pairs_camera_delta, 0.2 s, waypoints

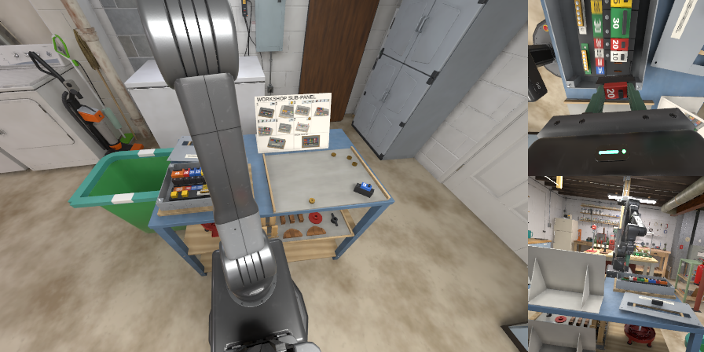R -127 -99 751, 1 68 74, -24 -72 66, 39. Camera 667, 0 -67 -74

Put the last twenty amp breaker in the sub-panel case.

position x=-18 y=+8 z=+13 rotation rx=+0.0 ry=+4.1 rz=+4.4 grip=-39
